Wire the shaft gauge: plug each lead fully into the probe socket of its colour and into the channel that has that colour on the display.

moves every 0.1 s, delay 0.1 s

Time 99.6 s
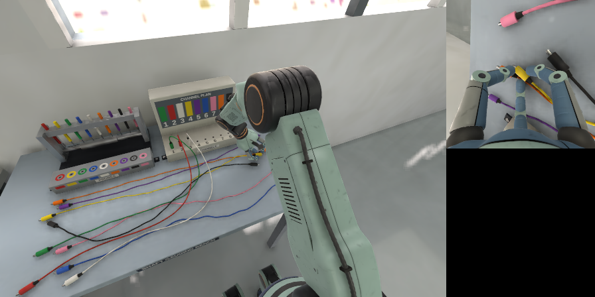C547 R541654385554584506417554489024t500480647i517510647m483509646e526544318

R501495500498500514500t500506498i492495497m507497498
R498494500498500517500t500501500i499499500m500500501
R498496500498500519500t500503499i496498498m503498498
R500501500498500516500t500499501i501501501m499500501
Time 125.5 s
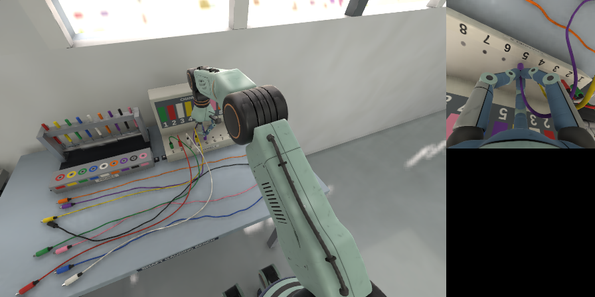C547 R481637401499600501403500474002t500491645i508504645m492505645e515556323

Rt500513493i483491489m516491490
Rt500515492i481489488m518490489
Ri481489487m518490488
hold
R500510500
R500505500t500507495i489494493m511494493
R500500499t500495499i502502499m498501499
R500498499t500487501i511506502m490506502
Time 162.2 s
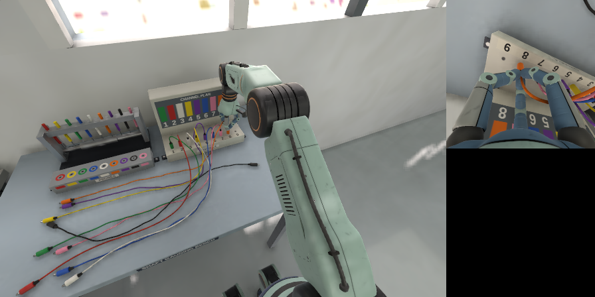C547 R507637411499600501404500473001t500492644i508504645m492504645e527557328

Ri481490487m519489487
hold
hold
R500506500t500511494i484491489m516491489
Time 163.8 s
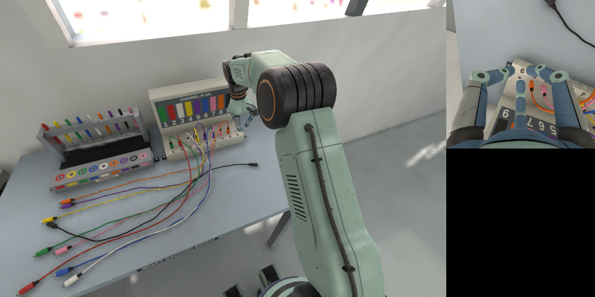C547 R523630398518598503403519486022t500480646i516509646m484509646e530540316

R507516457500510497500t500501501i500500501m500500501
R507517457500509497500t500503499i497498499m503498499
R508518460499508497500t500499501i501501501m499500501
R507519466499508497500t500500501i500500501
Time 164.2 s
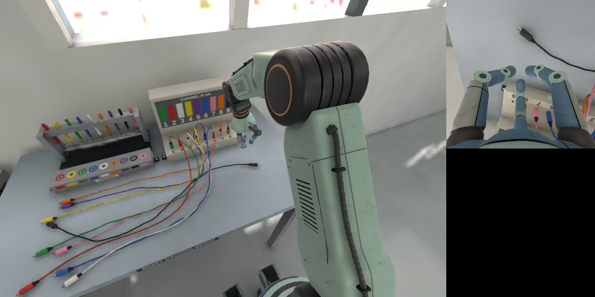C547 R526638379523597501403523499019t500482646i515509646m485508646e531531307

R507519474499506497500t500500501m499501501
R505516484499504498500
R504511492500502498500
R502505497500501499500
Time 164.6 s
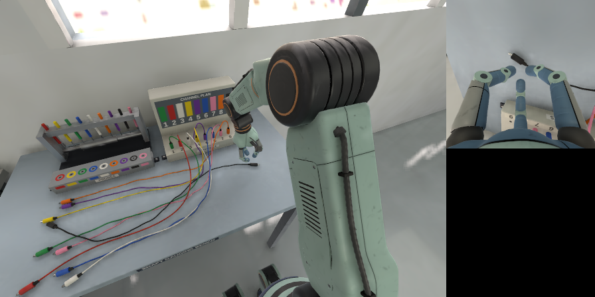C547 R529644371526596499404526506020t500482647i516509647m484509647e530530305

R501502499
hold
R500500500
hold
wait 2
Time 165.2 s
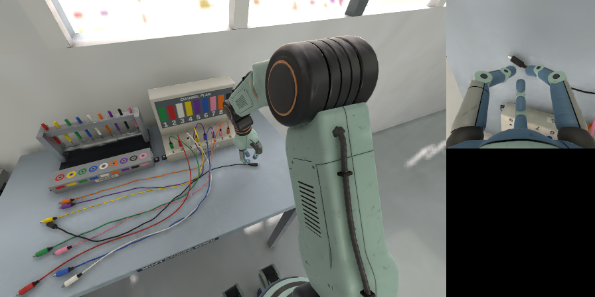C547 R529645371526596499404526506020t500482647i516509647m484509647e530530305

R505508500499498501500
R509516501499497502500
R509519501500498503500
R507518500500500503500
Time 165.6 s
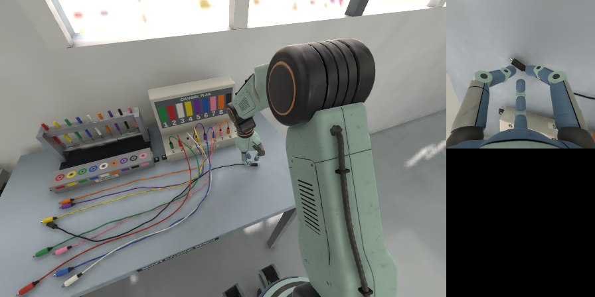C547 R532650371524597499403524503020t500482647i516509647m484509647e531532308

R505514500500500502500
R503511500
R503506500
R504505499t500499500
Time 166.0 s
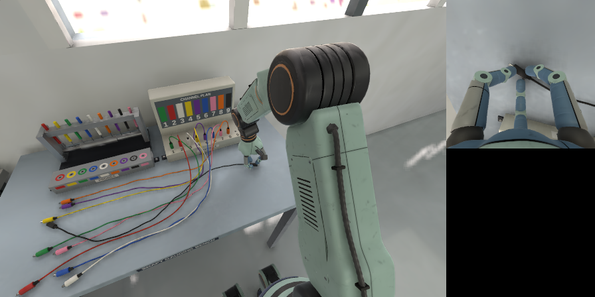C547 R534654371522597499403522503019t500484646i516509647m484509647e532534310

R505506499500500497500
R505506499500500493500t500498501i498499499m502499499
R503506499499500488500t500500501i494496497m506496497
R500506500499500484500t500503500i492495496m508495496
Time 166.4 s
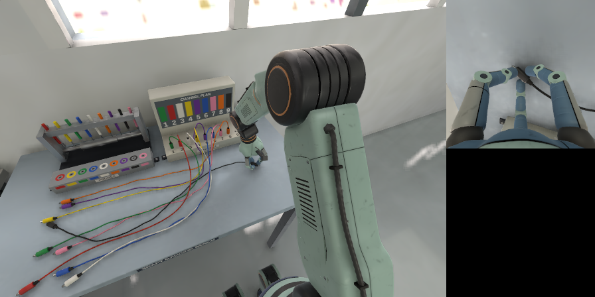C547 R536655371532595499405532503016t500485645i514508646m486508646e530535311

R497506500500500482500i494497497
R497506500500500481500t500503499i495498498m504498498
R497505500499500481500t500504498i494498498m505498498
R498504500499501482500t500505498i494497497
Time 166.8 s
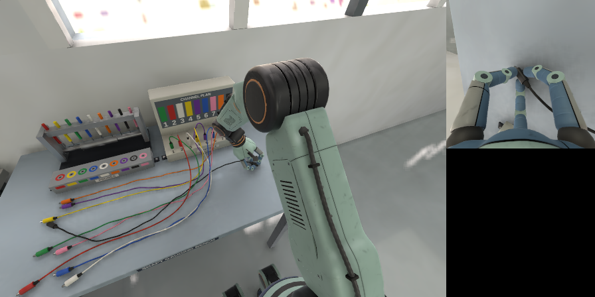C547 R535655371557582498418557502013t500485645i513506645m487506645e522542315

R499504500500501488500t500506497i493497497m507497497
Rt500507497i492497497m508497497
hold
hold
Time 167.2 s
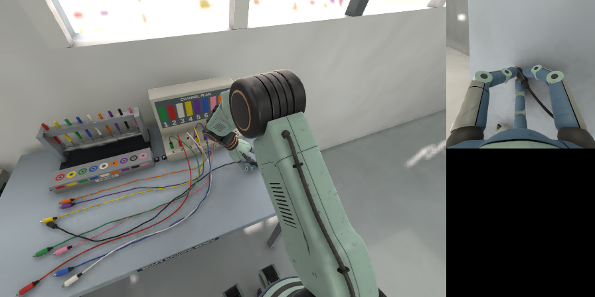C547 R535656371565576498424565503012t500485645i512505645m488505645e518546317

R501492502500499502500t500509496i491497496m510497496
R500482504500498505500t500511494i489495494m512496494
R499473507501497509500t500511495i487493493m513494493
R497470509501497512500t500509495i488493493m512493493
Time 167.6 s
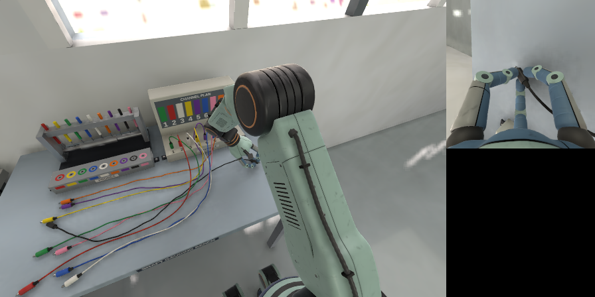C547 R535649372559581500419559501011t500487644i512507645m488507645e522540313

R496475512500497515500t500508496
R495481515500496517500
R495486517500495517500m512494493
R495488517500495517500
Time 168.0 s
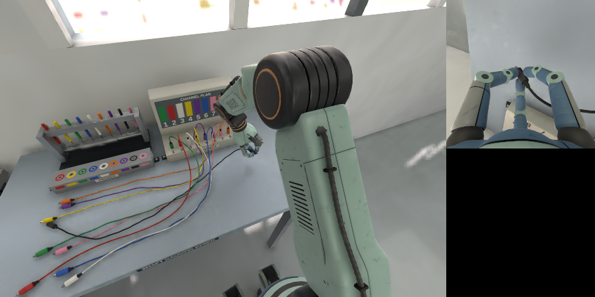C547 R532640379538592503408539496011t500487644i512507645m488506645e528533308

R495490517500496518500
R495491517500496517500
R496492516500496517500
R495493517500496518500
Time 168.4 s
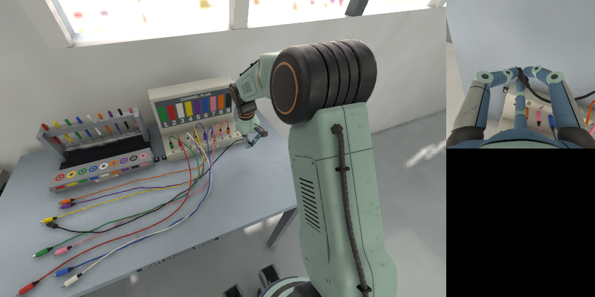C547 R529637386513599504401513490011t500487644i512507645m488506645e534532308

R495494517499496518500t500510495i486492492m514493492
R495494517498496517500t500509495i487493493m513493493
R495494518498496517500
R494496519499496517500i488494494m512494494
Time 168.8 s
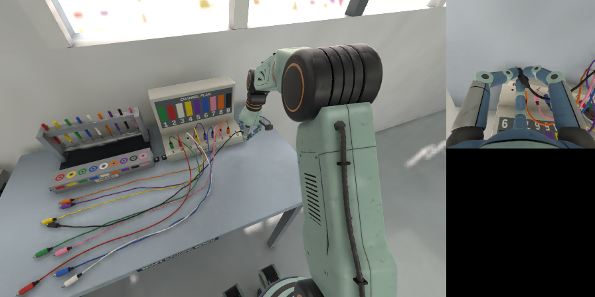C547 R526634393487599502402488484011t500487644i512507645m488506645e539536313

R494497520499496518500t500510495i486492492m514493492
R493497521498496518500t500509495i487493493m513493493
R492499524497496518500t500511494i485491491m515492491
R491502526497497517500t500512493i483490489m517491489
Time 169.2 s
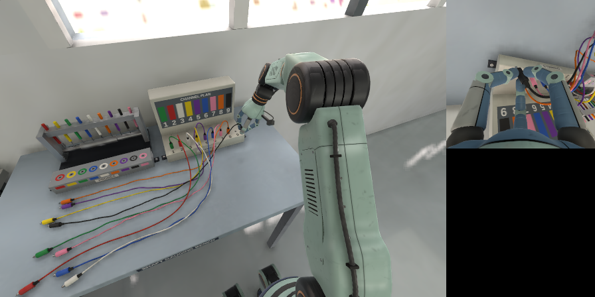C547 R522632403462592497410462480011t500488644i513507645m488507645e544545323

R490506529497497515500t500513493i482490489
R490509529498498513500
R492509523499499509500
R495506514499499505500
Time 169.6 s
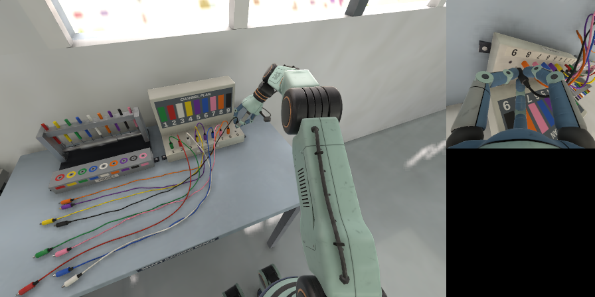C547 R517635414446584492419446478010t500488644i512506645m489506645e548564334

R497503506
hold
hold
hold
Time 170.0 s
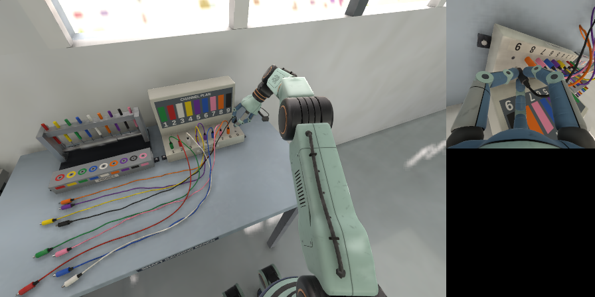C547 R517636416445583492420444478010t500488644i512506645m489506645e548568336

hold
R501501499499499496500
R502503497497497492500
R502505496496496491500
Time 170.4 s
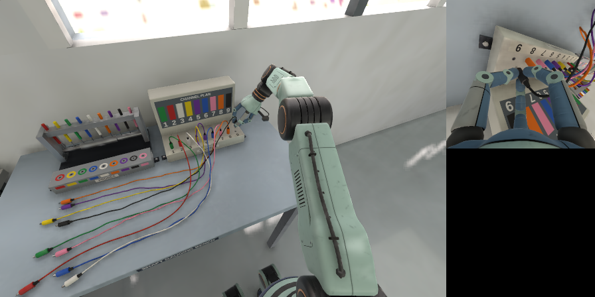C547 R517637415449586489417448477010t500488644i512506645m489506645e547570336

R501507497496497492500
R500507499498498495500
R498507500
R498506500
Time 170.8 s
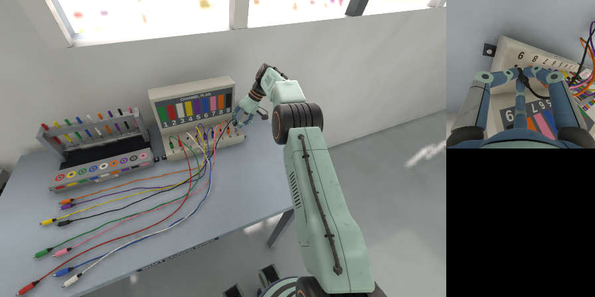C547 R518640414457589484414454476010t500488644i512506645m489506645e545574338

R498506500
R499508500501500498500
R499510500501500495500
R500512500502500493500
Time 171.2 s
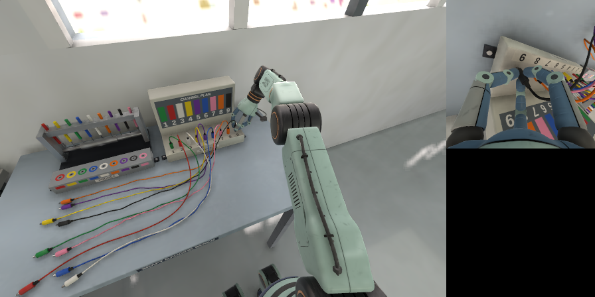C547 R517642414460590485413457476010t500489644i512507645m489507645e544574338

R500512500502500492500
R500511500501500494500
R500509500
R500509500500501498500
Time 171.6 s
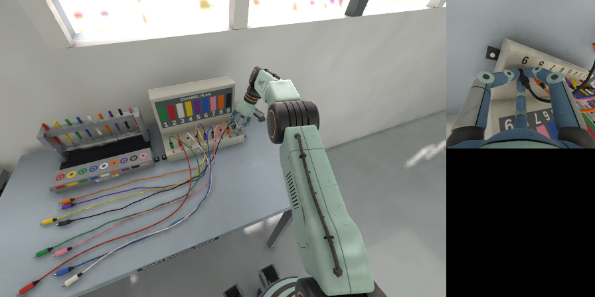C547 R517643415466593488410464475009t500490643i512507645m489508644e542572337

hold
Rt500509495i482489488m517489490
hold
hold
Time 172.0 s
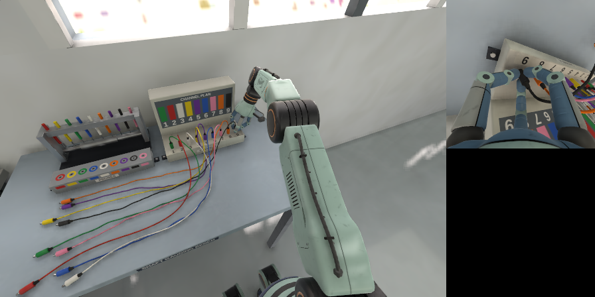C547 R517644415467594488410465475009t500490643i512507645m489508644e542571337

R501505500500500500500t500505497i490494495m509494495
R500501500t500500501i500500501m501500500
R500500500t500498500i502501500m499501500
R500499500501500498500i501501500m499501500
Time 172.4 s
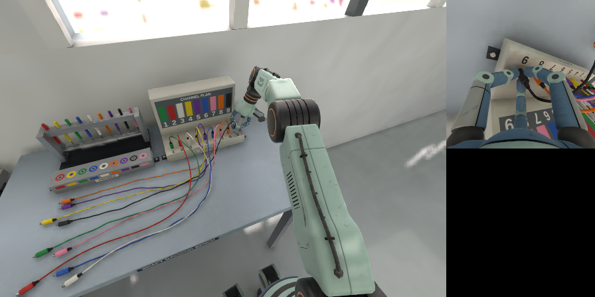C547 R517643414467594488410465475013t500488644i514508646m488509645e542570336

R500495500503500494500t500499499
R500491499504501489500
R499489499505501486500
R497488499506500485500
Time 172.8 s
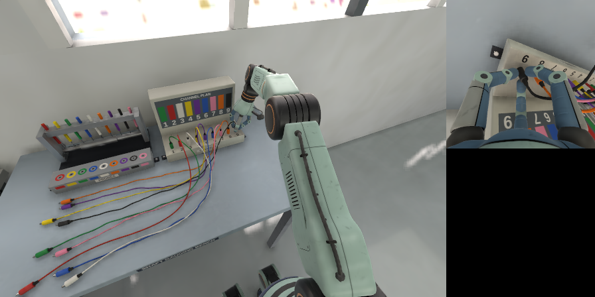C547 R517640414480598494406479474015t500487643i515509646m486509645e538564333

R496488498505500485500
R495489498505500486500
R496494499503500491500t500497502i501501501m499500501
Rt500495503i502501501m497500502
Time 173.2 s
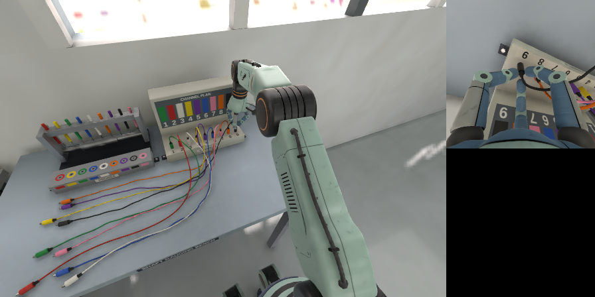C547 R516636414499600500404499473015t500487644i515509646m487509645e532558329

Rt500494503m497501502
Rt500502501i497498500m502498501
Ri497498500
Rt500505500i496498500m504497500
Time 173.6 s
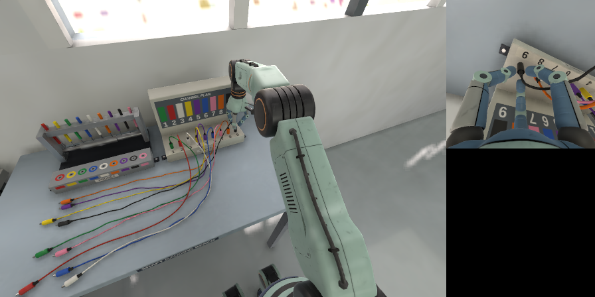C547 R516636414499600500404499473015t500485646i514508646m486508647e532559329

Rt500504500i496498500m504497500
Rt500504500i496498500m504497500
Rt500501500i499499500m501499500
Rt500505498i494496497m507496496
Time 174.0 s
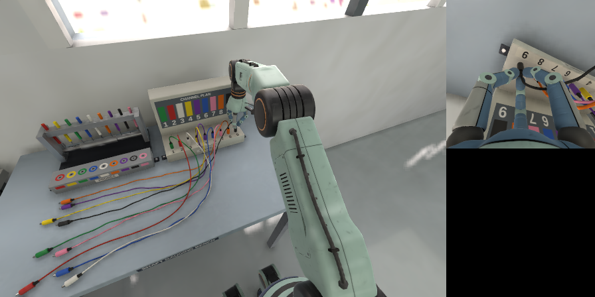C547 R516636414499600500404499473004t500491646i509505646m491505646e532559329

Rt500499500i500499500m501500500
Rt500505498i493496496m508496496
Rt500510494i486492491m514492491
Rt500514492i482490488m519489487
R500501500i483491489m517490488
Rt500512494
R500503500t500510495i486493492m514492491
R500507500t500507496i489494494m512494493
R500510500t500508496i489494493
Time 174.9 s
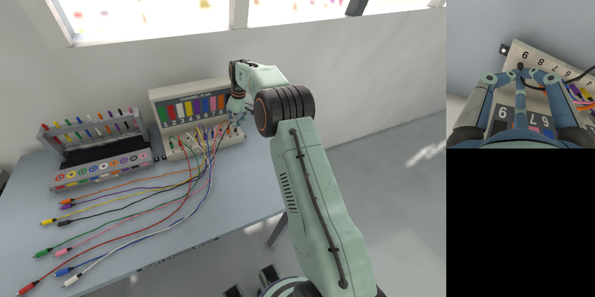C547 R516637414499600501404499473001t500492645i508505645m492504645e532559329

R500512500t500509495i487493492m514492491
R500512500t500511495i485492491m516491490
R500512500t500513493i482490489m518489488
Ri481490488m519489487
hold
